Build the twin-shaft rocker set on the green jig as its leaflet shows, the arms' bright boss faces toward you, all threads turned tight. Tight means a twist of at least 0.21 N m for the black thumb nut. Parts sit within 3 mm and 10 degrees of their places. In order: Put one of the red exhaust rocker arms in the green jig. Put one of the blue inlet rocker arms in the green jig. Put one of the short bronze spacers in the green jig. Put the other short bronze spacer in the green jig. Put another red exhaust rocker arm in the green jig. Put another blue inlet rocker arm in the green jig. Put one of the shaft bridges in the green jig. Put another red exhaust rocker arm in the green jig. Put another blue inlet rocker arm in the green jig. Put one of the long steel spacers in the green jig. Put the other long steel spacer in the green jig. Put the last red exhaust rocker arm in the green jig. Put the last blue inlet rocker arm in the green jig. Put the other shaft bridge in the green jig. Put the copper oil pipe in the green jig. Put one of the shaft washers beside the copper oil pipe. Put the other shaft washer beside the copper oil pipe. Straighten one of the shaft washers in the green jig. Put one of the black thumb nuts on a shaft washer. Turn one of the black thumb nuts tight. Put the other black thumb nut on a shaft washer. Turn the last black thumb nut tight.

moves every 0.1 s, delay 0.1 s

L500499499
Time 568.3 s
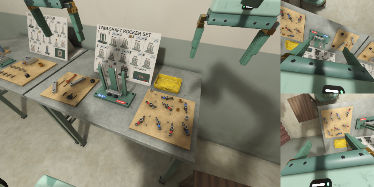C547 R550541320500600499404500528110e597495266 L442537348500600500404500527110e394505298

B500503500
R500499499 B502510500
B504520499
B505530498
B506539498
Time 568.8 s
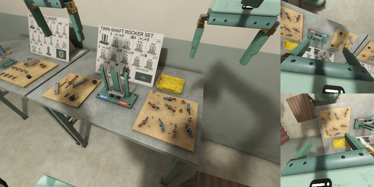C547 R550541320500600499404500528110e597495266 L442537348500600501404500527110e394505298

B508546498
L499500500 B509552498
B509556498
B510557498
B510557498
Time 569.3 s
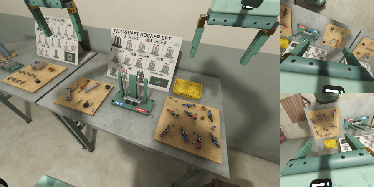C547 R550541320500600499404500528110e599495265 L442537348500600500404500527110e396505297

B509555497
B509551497
B508545498
B506537499
B504528499
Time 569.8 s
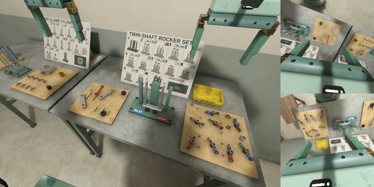C547 R550541320500600499404500528110e599495265 L442537348501600500404501527110e396505297

B503519499
hold
hold
hold
hold
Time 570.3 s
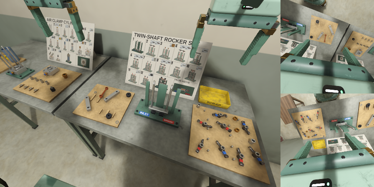C547 R550541320500600499404500528110e596495266 L442537348500600500404500527110e393505298

hold
hold
hold
hold
hold
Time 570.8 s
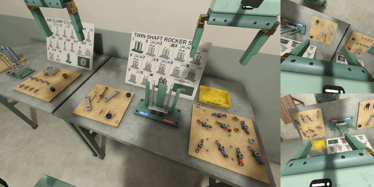C547 R550541320500600499404500528110e597495266 L442537348500600500404500527110e394505298

hold
hold
R499500499
R497501499500500502500
R493502499499499504500
R490504499499499506500e501502501
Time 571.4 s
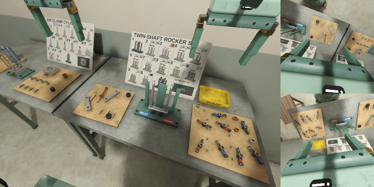C547 R549541320500600499404500528110e597496267 L442537348500600500404500527110e394505298

R486506499499499508500e502503501
R481506498499499511500e503505502
R477506497498499513500e503507503
R474505497497500516500e504509503
R470503497497501518500e505511504
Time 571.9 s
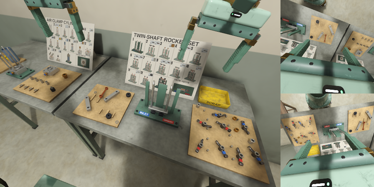C547 R540545320482598496405484526110e598498268 L442537348500600500404500527110e394505298

R466501496496502521500e505511504
R463497496495504523500e506512503
R461493497494506525500e506514504
R460488498492508527500e507516504
R461483500490511529500e507518505
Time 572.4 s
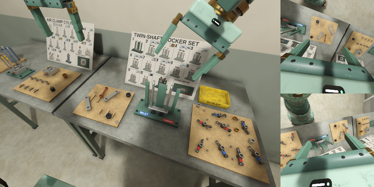C547 R521544318446584491419452534110e600504270 L442537348500600500404500527110e394505298

R463477504487514531500e508518503
R468472509485517532500e508519503
R474470516482519531500e508519502
R481469523479522531500e507521503
R490471530475524531500e509523502
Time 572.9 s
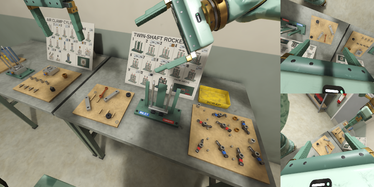C547 R503532322408540496467432566110e603513272 L442537348500600500404500527110e394505298

R500476536472526530500e508522501
R509485543469527528500e508522500
R517497546465528526500e507523500
R524513547462528524500e508526499
R530526545459529521500
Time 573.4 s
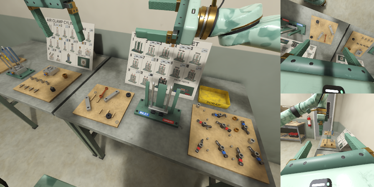C547 R503522343406497534534479592110e606524273 L442537348500600500404500527110e394505298

R535542539455529519500
R539553530453528518500e508524496
R542561520451528518500e509521494
R544565508449529517500e509517492
R545562496450529517500e509513491
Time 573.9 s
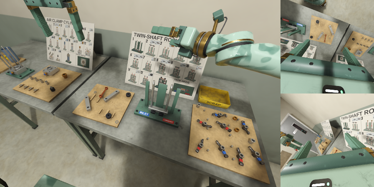C547 R522545362435516574565562544110e611536271 L442537348500600500404500527110e394505298

R547556485452530516500e510509490
R547550477454532515500e511506489
R545540472458533514500e510503489
R543532468463533512500e510502489
R540526465466532509500e510501489
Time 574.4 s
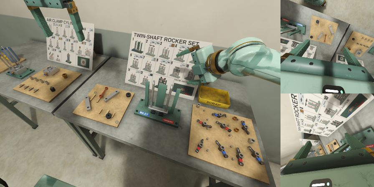C547 R545572356462562568542578453110e616541265 L442537348500600500404500527110e394505298

R537520463469530507500e509500489
R535515463473528505500e509500488
R532511463476527503500e507500491
R529508464478525501500e506500492
R526505467480522499500e505500493
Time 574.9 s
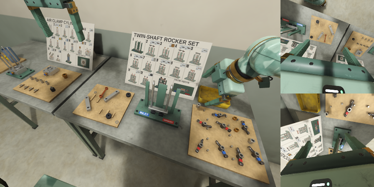C547 R567585335482591537485535407110e622542259 L442537348500600500404500527110e394505298

R524503469483520498500e504500494
R522501471485518498500e504500494
R520499475488516497500e505499492
R518498478490514497500e503499495
R515498481491511497500e503500495
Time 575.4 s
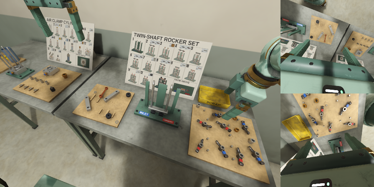C547 R578586320492599514455510411110e625542254 L442537348500600500404500527110e394505298

R513498485493509497500e503500495
R510498488495508497500e502499497
R508498490496506498500e501500498
R506498493497504499500e501500498
R503499497498502499500
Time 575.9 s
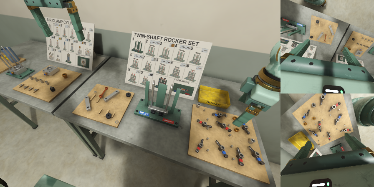C547 R586586311499600502439501421110e626542251 L442537348500600500404500527110e394505298

hold
hold
hold
hold
hold
R497506501
